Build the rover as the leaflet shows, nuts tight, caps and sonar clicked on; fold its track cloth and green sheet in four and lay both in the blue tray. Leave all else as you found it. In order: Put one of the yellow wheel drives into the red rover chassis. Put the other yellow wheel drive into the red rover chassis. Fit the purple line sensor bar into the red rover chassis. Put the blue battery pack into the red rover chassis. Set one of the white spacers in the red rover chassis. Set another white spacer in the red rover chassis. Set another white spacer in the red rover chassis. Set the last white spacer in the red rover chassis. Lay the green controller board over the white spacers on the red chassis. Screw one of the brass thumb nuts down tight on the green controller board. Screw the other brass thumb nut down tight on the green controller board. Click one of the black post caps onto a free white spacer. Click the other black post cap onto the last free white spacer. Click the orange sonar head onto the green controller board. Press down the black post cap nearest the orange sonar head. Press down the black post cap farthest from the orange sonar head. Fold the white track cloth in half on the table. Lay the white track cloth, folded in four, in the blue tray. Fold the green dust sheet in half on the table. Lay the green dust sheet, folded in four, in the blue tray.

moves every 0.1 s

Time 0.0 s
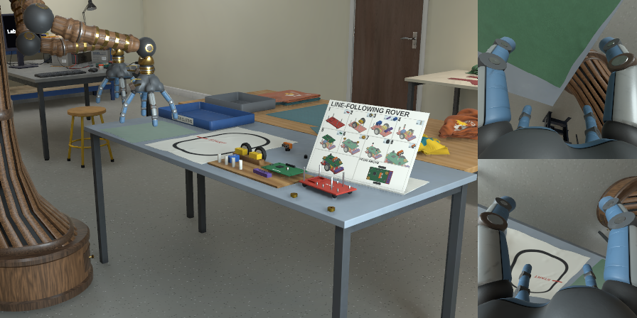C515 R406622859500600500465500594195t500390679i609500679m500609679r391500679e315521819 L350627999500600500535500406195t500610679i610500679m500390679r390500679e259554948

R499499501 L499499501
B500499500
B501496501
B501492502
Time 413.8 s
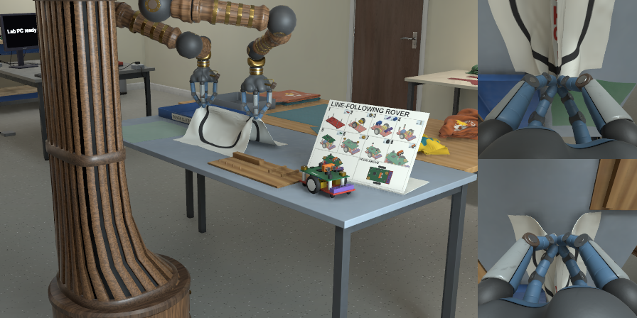C515 R517629903500600500400500508006t500487679i511500678m499513677r489503677e535523807 L456629975500600500491500400003t500513679i513500678m500489678r490498678e447549871

R510476509 L510476510e508487511
R511476510 L510477510e507488512
R510477510 L510477510e507487512
R510478510 L510478511
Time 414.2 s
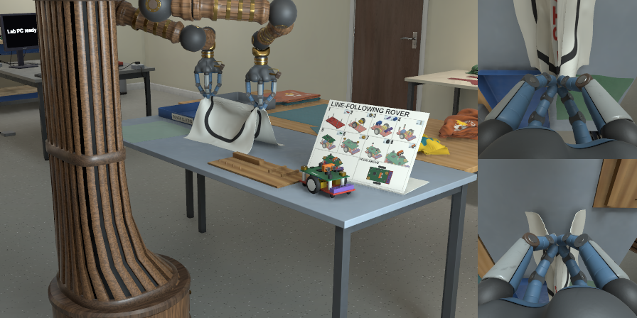C515 R522620907500600500400500508006t500487679i511500678m499513677r489503677e536517809 L461619979500600500492500400003t500513679i513500678m500489678r490498678e451543876

R511479511 L511479511
R511479512 L512479511
R513479511 L512480512
R513479512 L512480513
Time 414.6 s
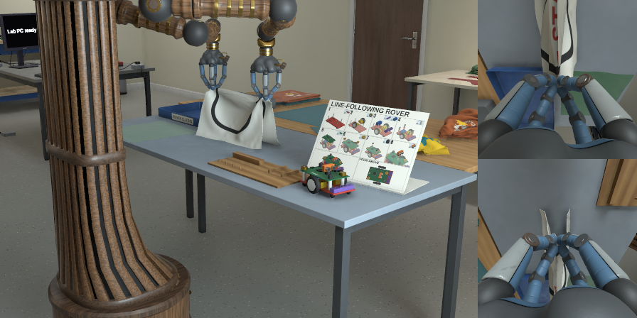C515 R528609912500600500400500508006t500487679i511500678m499513677r489503677e536513812 L467609984500600500492500400003t500513679i513500678m500489678r490498678e453539881

R513480513m501471478 L513480512
R513480513e499490512 L513480513e505487516
R514481513 L514481513e505486517
R515481514 L515481514e505486519
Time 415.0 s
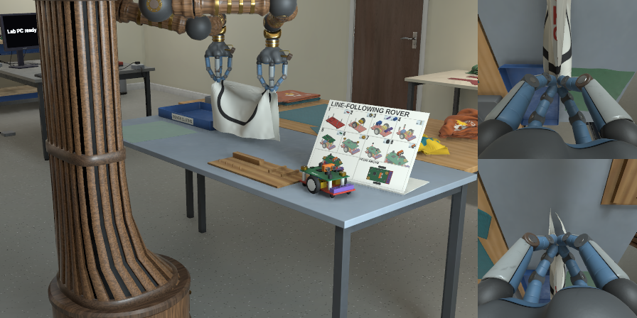C515 R535601918500600500400500508006t500487679i511500678m499513677r489503677e536508816 L474601990500600500492500400003t500513679i513500678m500489678r490498678e455533887

R515482514 L515482514
R515483514500500499500 L514483514
R512486512 L512486512
R508489508 L508490509
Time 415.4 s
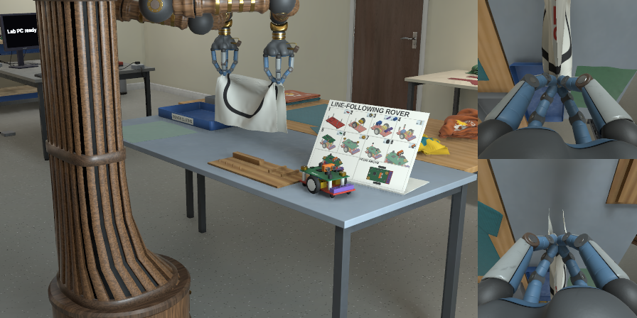C515 R542594924500600500400500508006t500487679i511500678m499513677r489503677e535506821 L481594996499600500492500400003t500513679i513500678m500489678r490498678e457528894

R503494504 L503494504
hold
hold
hold
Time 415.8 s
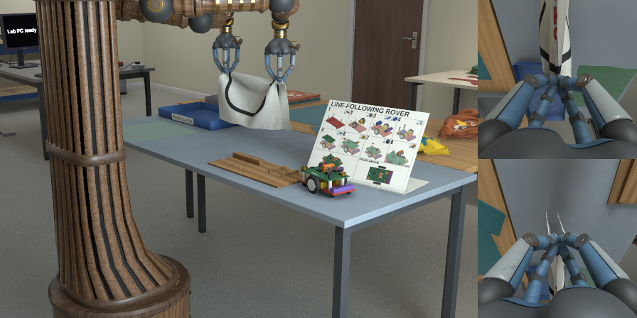C515 R543593925500600500400500508006t500487679i511500678m499513677r489503677e535505822 L482592997500600500491500400003t500513679i513500678m500489678r490498678e457527895

hold
hold
hold
hold
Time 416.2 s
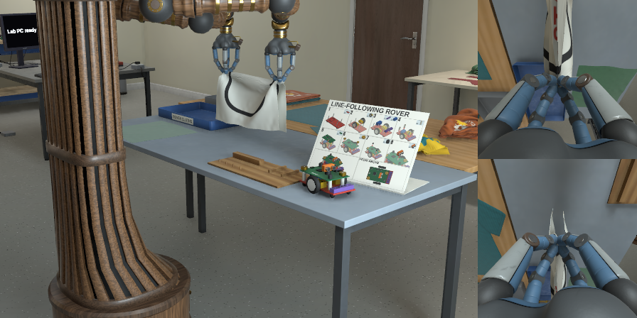C515 R543593925500600500400500508006t500487679i511500678m499513677r489503677e535505822 L482593997500600500491500400003t500513679i513500678m500489678r490498678e457527895

hold
hold
hold
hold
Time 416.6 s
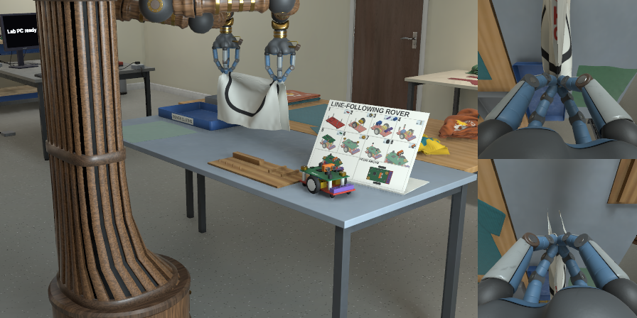C515 R543593925500600500400500508006t500487679i511500678m499513677r489503677e535505822 L482593997500600500491500400003t500513679i513500678m500489678r490498678e457527895

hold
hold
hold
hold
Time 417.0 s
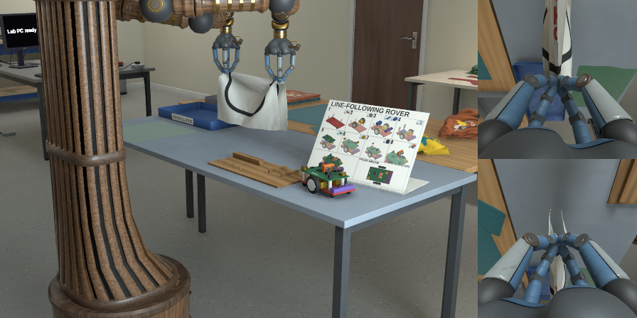C515 R543593925500600500400500508006t500487679i511500678m499513677r489503677e535505822 L482593997500600500491500400003t500513679i513500678m500489678r490498678e457527895

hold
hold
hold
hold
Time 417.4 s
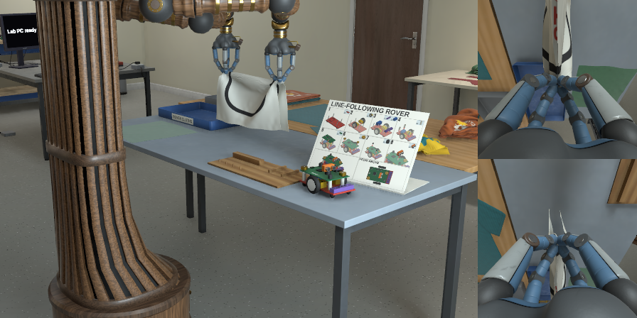C515 R543593925500600500400500508006t500487679i511500678m499513677r489503677e535505822 L482593997500600500491500400003t500513679i513500678m500489678r490498678e457527895

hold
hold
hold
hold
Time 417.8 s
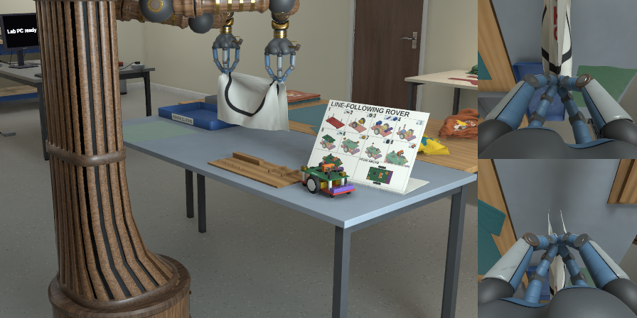C515 R543593925500600500400500508006t500487679i511500678m499513677r489503677e535505822 L482593997500600500491500400003t500513679i513500678m500489678r490498678e457527895

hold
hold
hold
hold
